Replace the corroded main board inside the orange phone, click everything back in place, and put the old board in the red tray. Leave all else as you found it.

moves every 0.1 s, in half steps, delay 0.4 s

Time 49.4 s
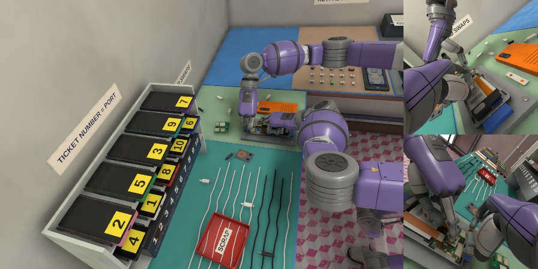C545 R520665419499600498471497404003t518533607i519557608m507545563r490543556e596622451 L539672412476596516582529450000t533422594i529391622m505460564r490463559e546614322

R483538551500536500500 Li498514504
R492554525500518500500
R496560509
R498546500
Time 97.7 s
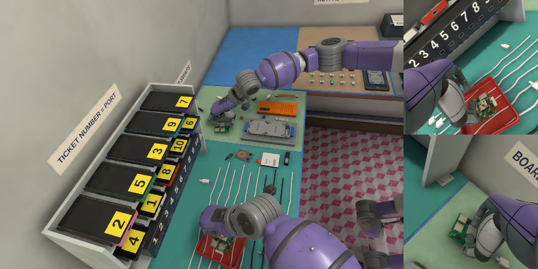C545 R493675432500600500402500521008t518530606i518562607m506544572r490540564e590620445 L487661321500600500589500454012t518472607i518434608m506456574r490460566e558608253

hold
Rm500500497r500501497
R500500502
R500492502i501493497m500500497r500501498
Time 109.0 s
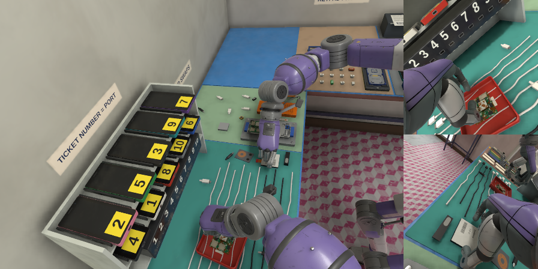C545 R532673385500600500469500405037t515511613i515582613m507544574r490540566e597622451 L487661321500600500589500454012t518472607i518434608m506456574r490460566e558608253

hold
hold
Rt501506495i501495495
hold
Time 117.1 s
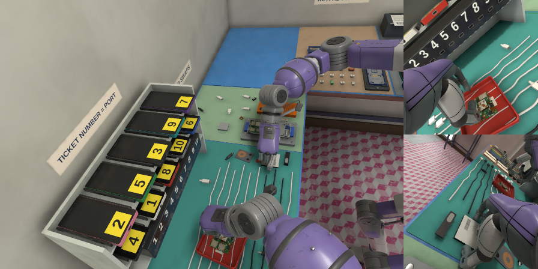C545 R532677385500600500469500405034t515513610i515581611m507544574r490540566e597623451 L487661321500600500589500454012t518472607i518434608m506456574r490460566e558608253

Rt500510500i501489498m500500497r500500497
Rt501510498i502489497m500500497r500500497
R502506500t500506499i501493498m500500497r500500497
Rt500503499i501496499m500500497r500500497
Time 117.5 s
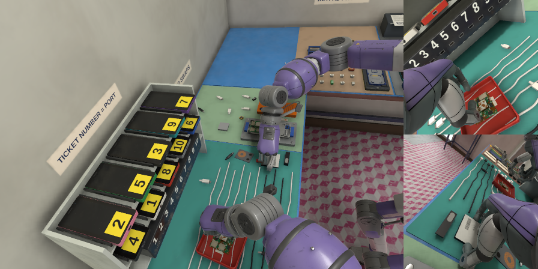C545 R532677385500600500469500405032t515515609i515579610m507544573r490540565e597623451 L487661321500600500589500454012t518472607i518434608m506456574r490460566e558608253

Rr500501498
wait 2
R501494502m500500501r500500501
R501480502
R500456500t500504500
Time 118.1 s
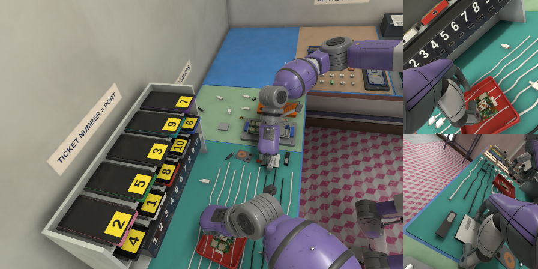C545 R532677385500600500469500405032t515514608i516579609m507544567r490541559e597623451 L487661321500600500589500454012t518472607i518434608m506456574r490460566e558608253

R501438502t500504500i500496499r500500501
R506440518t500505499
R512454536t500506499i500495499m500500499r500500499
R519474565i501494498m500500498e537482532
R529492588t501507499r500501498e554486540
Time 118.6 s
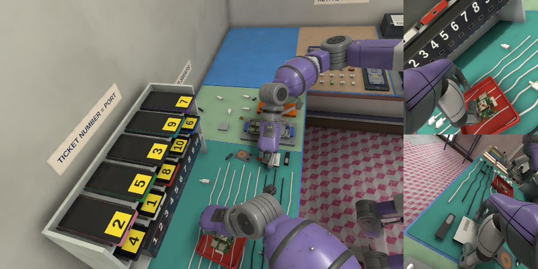C545 R532673385500600500469500405031t515515609i516578609m507544568r490541560e597622451 L487661321500600500589500454012t518472607i518434608m506456574r490460566e558608253

R534500601t501508499i501493498m500500498e564492541
R534500603t501509498i501492498m500501498r500501498e567492537
R527506583
R519516556t500510498i501491498m500501498r500501498
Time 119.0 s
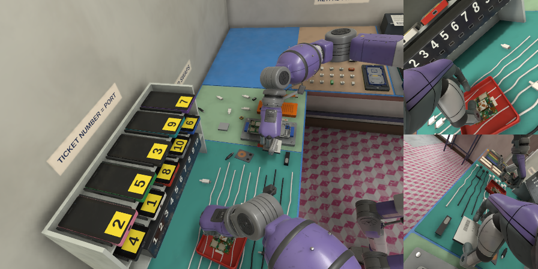C545 R534664393500600500469500405031t515515609i516578609m507544567r490541560e601617456 L487661321500600500589500454012t518472607i518434608m506456574r490460566e558608253

R511526532
R503530511
R500522502
R500508500
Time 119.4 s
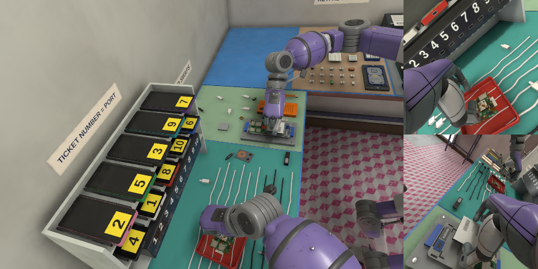C545 R541664412499600500469499405031t516515609i516578609m507545565r490542558e614616463 L487661321500600500589500454012t518472607i518434608m506456574r490460566e558608253

R500502498
hold
hold
hold
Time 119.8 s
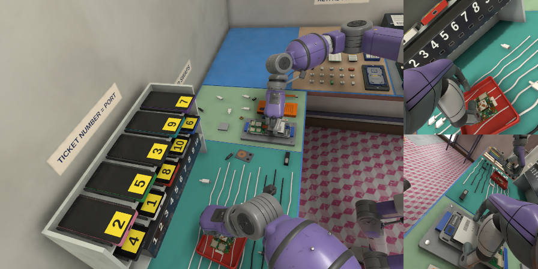C545 R542669416500600500469500405031t516515609i516578609m507545564r490543556e616618464 L487661321500600500589500454012t518472607i518434608m506456574r490460566e558608253

R498504500500498500500
R497508497500496500500
R497512497
R498512500
hold
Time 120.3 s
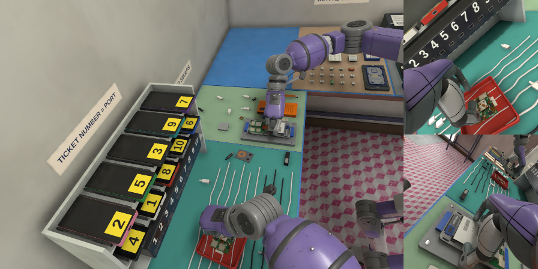C545 R542669416500600500469500405031t516515609i516578609m507545564r490543556e616618464 L487661321500600500589500454012t518472607i518434608m506456574r490460566e558608253

hold
hold
R500500500
R500492500
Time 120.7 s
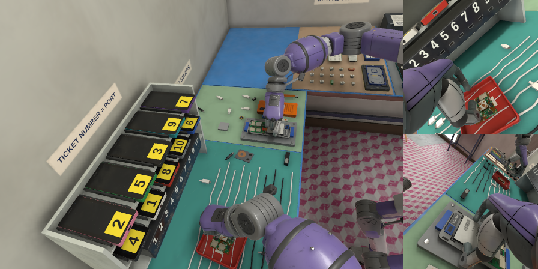C545 R542671416500600500471500404031t516515609i516578609m507545564r490543556e615618463 L487661321500600500589500454012t518472607i518434608m506456574r490460566e558608253

R500486500
R500482500
hold
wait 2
R500504500
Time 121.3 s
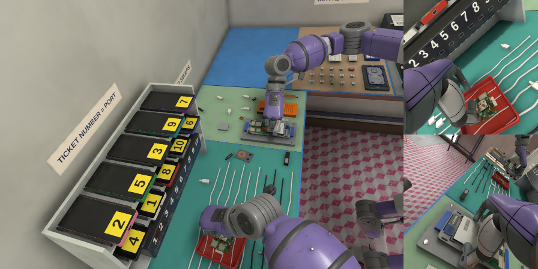C545 R542669416500600500471500404031t516515609i516578609m507545564r490543556e615618463 L487661321500600500589500454012t518472607i518434608m506456574r490460566e558608253

R500510500500502500500
R500512500
R500512500
R500510500
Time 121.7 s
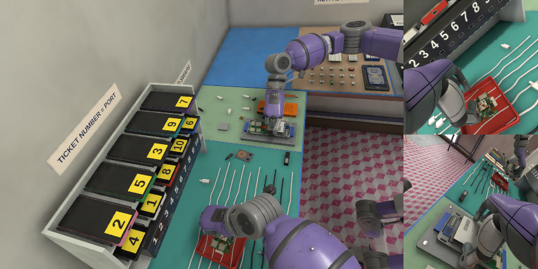C545 R542668416500600500471500404031t516515609i516578609m507545564r490543556e615618463 L487661321500600500589500454012t518472607i518434608m506456574r490460566e558608253

R500510500
R500508500
hold
hold
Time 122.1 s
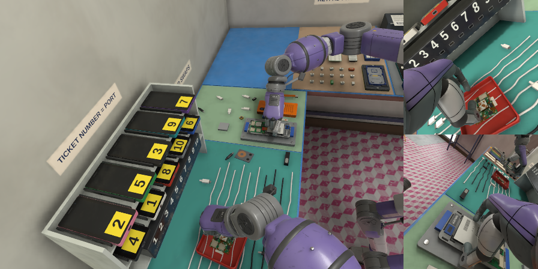C545 R542671416500600500470500405031t516515609i516578609m507545564r490543556e615618463 L487661321500600500589500454012t518472607i518434608m506456574r490460566e558608253

R500504500t500505499i501495499
R500502500t500501500i500500501
Rt500499502i500501502
R500500500t499498502i499502503
R500492500t499498504i499503504
R500484500
R500484500t500499502i500501501m500499502r500499502
Rt500499500m500499505r500499505
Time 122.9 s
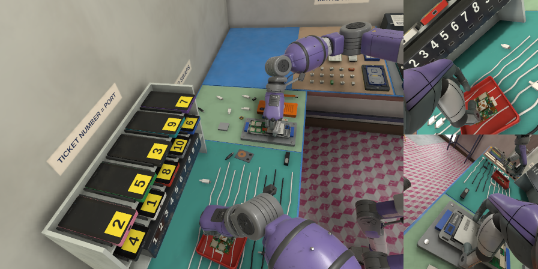C545 R542671416500600500470500405033t516514610i516579610m507545564r490543556e615619463 L487661321500600500589500454012t518472607i518434608m506456574r490460566e558608253

Ri500501500m500498507r500498506
Rm500499507r500498506
R500500500t500503496i500498496m500500506r500499505
R500490502t501508494i501492494
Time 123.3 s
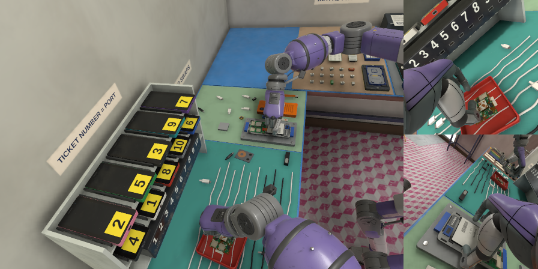C545 R542668416500600500470500405035t515512613i515581614m507544565r490543558e615618463 L487661321500600500589500454012t518472607i518434608m506456574r490460566e558608253

R502480507t502511495i502489495
R507480522t502509497i502490498e511486507
R514488541t502510499e522484512
R520496567498500500500t501507500i501495500
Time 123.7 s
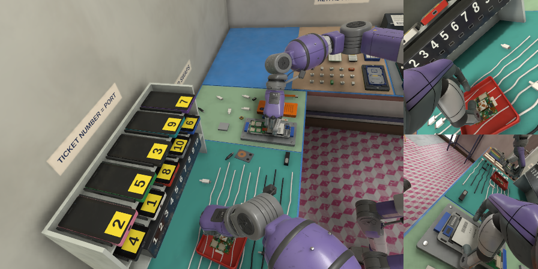C545 R542668416500600500470500405033t515514610i515580611m507543573r490540565e615618463 L487661321500600500589500454012t518472607i518434608m506456574r490460566e558608253

R527500589t500504500
R531500605t499499499i501493498m500500499r500500499
R533500607t500496500i500498500m499500500r500499500
R534502610498500500500t500501500
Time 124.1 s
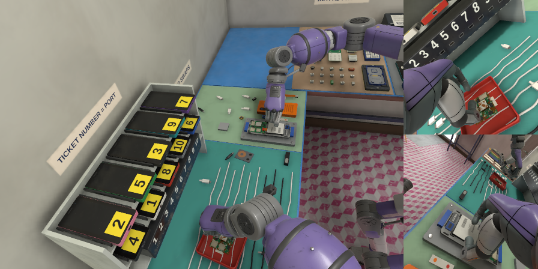C545 R544665422500600500470500405014t518527606i517568608m507544574r490541566e617615465 L487661321500600500589500454012t518472607i518434608m506456574r490460566e558608253

R533502607t501508497i501493497m500500499r500500499e525488506
R531500605500502500500t500501500i499500500m501500500r500501500
R527500596500502500500t500500501i499502501r500500501
R523506572500500500500m500500501r500500501
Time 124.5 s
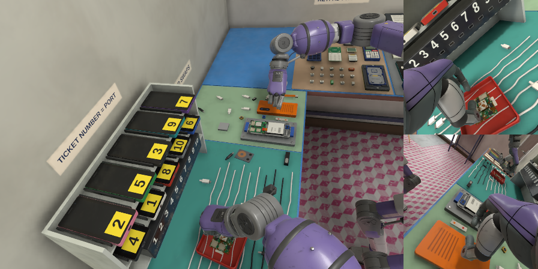C545 R550665443500600499470499405012t517527606i518563607m506544574r490540566e626614468 L487661321500600500589500454012t518472607i518434608m506456574r490460566e558608253

R514512549
R508522527
R502526509
R500520502
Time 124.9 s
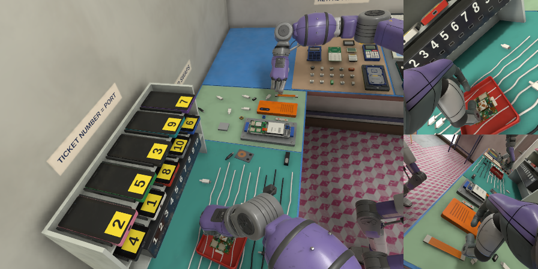C545 R556665462499600497469497405008t518530606i518563607m507543574r490540566e630613469 L487661321500600500589500454012t518472607i518434608m506456574r490460566e558608253

hold
hold
hold
hold
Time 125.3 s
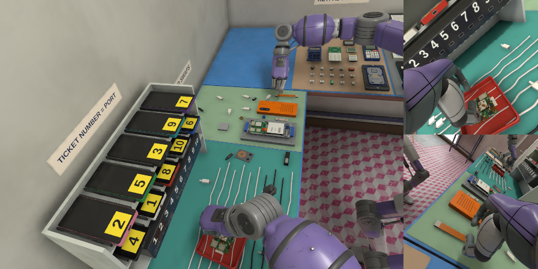C545 R558669469499600497470497405008t517530607i518564608m506543574r490540566e629614468 L487661321500600500589500454012t518472607i518434608m506456574r490460566e558608253

R500512498500498500500
R500524498500494500500
R500532498500494500500
R498530500500494500500
R500524500
R500518500
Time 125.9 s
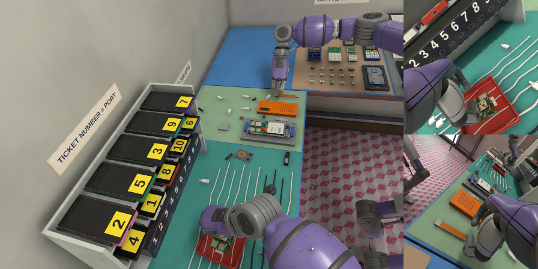C545 R558670469499600498470498405008t517530607i518564608m506543574r490540566e629615468 L487661321500600500589500454012t518472607i518434608m506456574r490460566e558608253

R500510500
hold
hold
hold
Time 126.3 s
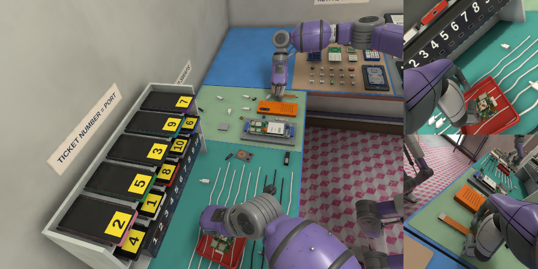C545 R558676469499600498474498404008t517530607i518564608m506543574r490540566e627617467 L487661321500600500589500454012t518472607i518434608m506456574r490460566e558608253

Rt500505500i501495500
R500502500
Ri501495500
Ri500495500
Rt500498499i500499499
Rt500501498i500497498m500500498r500500498
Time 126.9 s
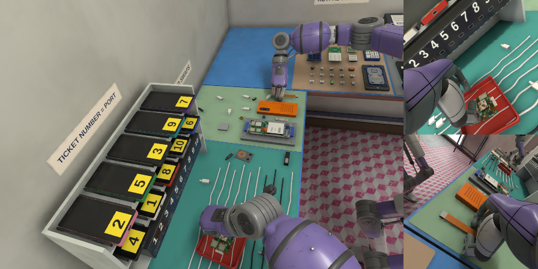C545 R558678469499600498474498404007t517531607i518563608m506543574r490540566e627618467 L487661321500600500589500454012t518472607i518434608m506456574r490460566e558608253

Rm500500497r500500497
Rt501503499i501496499m500500497r500500497
R500498500m500500497r500500497
R500492500m500500497r500501498
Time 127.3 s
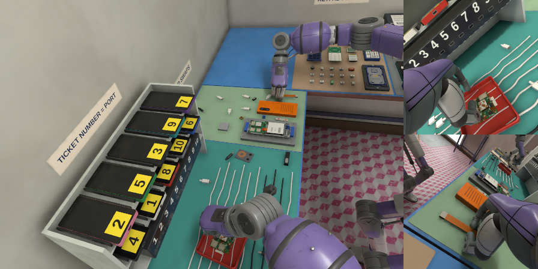C545 R558678469499600498474498404002t517534607i518558608m506543574r490540566e627618467 L487661321500600500589500454012t518472607i518434608m506456574r490460566e558608253

R500480500t500503499i500496498r500501498
R500460500
R499446496
R495448486e509476504
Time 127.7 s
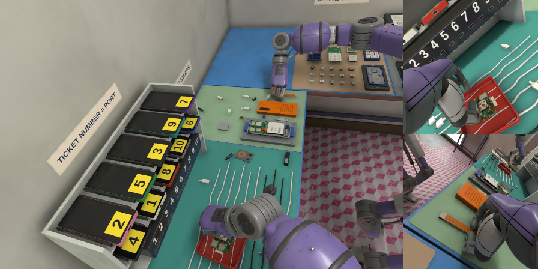C545 R558678469499600498474498404001t518534606i519557608m507544571r490540563e627618467 L487661321500600500589500454012t518472607i518434608m506456574r490460566e558608253

R488456472
R477474451498502500500
R469490428
R461500410500502500500
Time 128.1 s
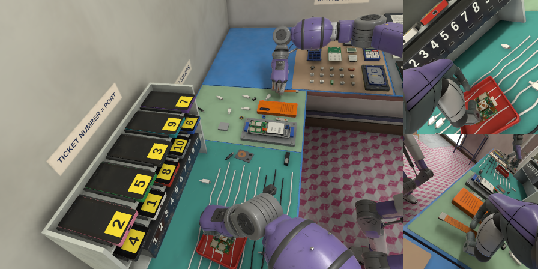C545 R558670468499600498474498404001t518534606i519557608m507544569r490541561e628616468 L487661321500600500589500454012t518472607i518434608m506456574r490460566e558608253

R454500398500502500500
R454500396500504500500e469506490
R453500393e460500488
R457500400500502502500
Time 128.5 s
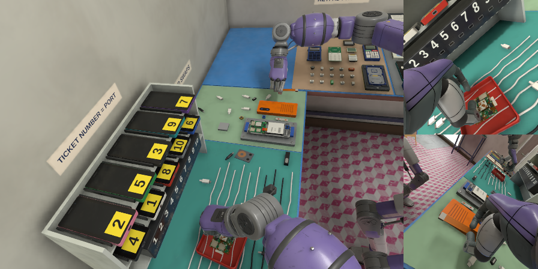C545 R554664459499600497473497404001t518534606i519557608m507544569r490541561e627613468 L487661321500600500589500454012t518472607i518434608m506456574r490460566e558608253

R461500410498502501500
R471506429
R479512451500502500500
R489522477
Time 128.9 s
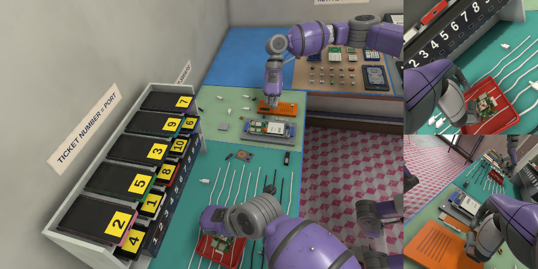C545 R544664437500600498471498404001t518534606i518557608m507544569r490541561e620615466 L487661321500600500589500454012t518472607i518434608m506456574r490460566e558608253

R496526491
R500520500
hold
hold
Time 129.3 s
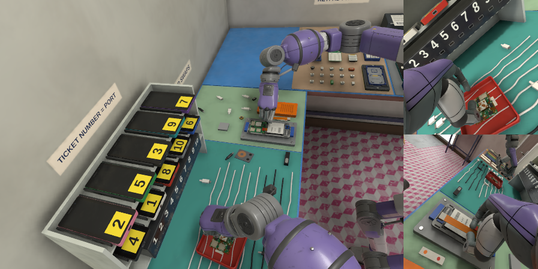C545 R538665422500600498470498405001t518534606i519557608m507544569r490541561e613617463 L487661321500600500589500454012t518472607i518434608m506456574r490460566e558608253

hold
R500504502500508500500
R500508502500514500500
R500510500
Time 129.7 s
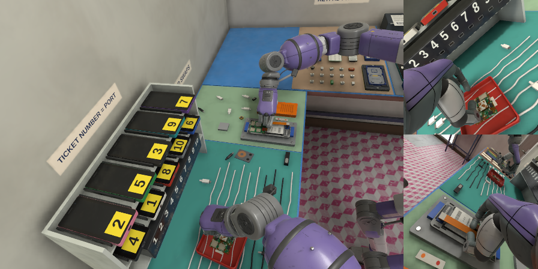C545 R537669421499600498470498405001t518534606i519557608m507544569r490541561e613618462 L487661321500600500589500454012t518472607i518434608m506456574r490460566e558608253

R500508500500504500500
hold
hold
hold
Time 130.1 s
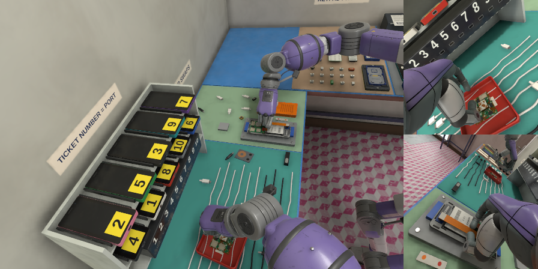C545 R537670421499600498464498407001t518534606i519557608m507544569r490541561e614618463 L487661321500600500589500454012t518472607i518434608m506456574r490460566e558608253

R500502500t500502499i500498499
Rt501500500i500499500
Rt500499500i500501500
Rt500498500i500502500
R500492500t500497501i500503500
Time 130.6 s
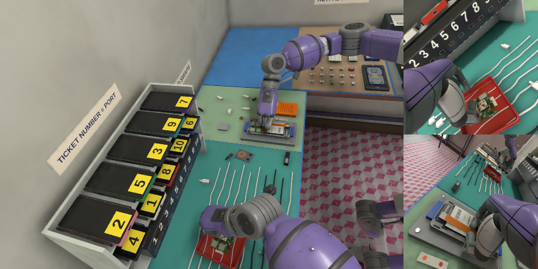C545 R537671421499600498463498407001t517534606i519557607m507544569r490541561e614619463 L487661321500600500589500454012t518472607i518434608m506456574r490460566e558608253

R500482500500504500500t500496500i499504500
R502482499500524502500t500491501i499510500m500500502r500499502
R504490499500546500500t499489500i498512500m500500504r500499504
R508498500500562498500t499493500m500500504r500499504e545480519
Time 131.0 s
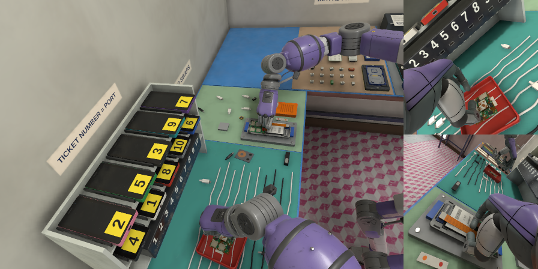C545 R537671421499600498463498407002t517533606i519557607m507544569r490541561e614619463 L487661321500600500589500454012t518472607i518434608m506456574r490460566e558608253

R508498500500572498500m500500503r500500503e547474520
R509500498500576500500e540484514
R509500498498578500500i500501500e532492510
R509500498498578500500m500500501
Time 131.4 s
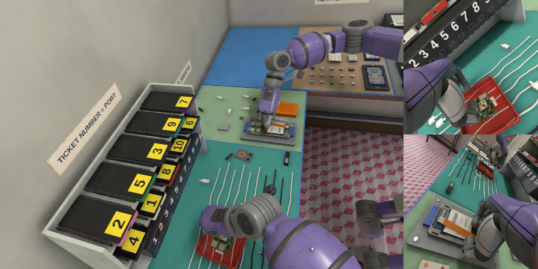C545 R537668421499600498449498414017t517524607i517568607m507543571r490540563e618617465 L487661321500600500589500454012t518472607i518434608m506456574r490460566e558608253

R509500498500576500500
R509500498500578500500
R506498500500578500500
R506498501500576500500
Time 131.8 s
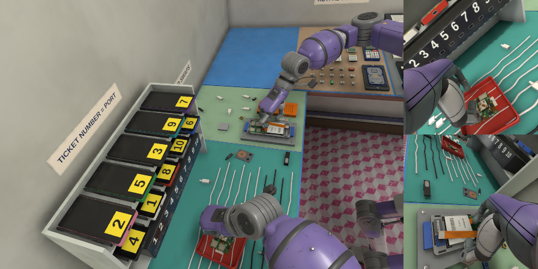C545 R539668421499600499412499452021t517521606i517572608m507543574r490540566e626614468 L487661321500600500589500454012t518472607i518434608m506456574r490460566e558608253

R506502500500570500500e457514483
R504508499500550500500
R502516500500526498500
R500518500
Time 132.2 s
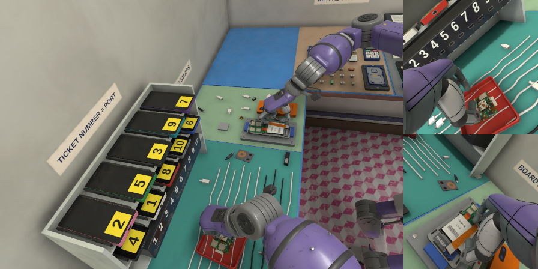C545 R541668421499600499400499504022t517521606i517573608m507543574r490540566e625616467 L487661321500600500589500454012t518472607i518434608m506456574r490460566e558608253

R500516500
R502516500
R502518500
R502518500
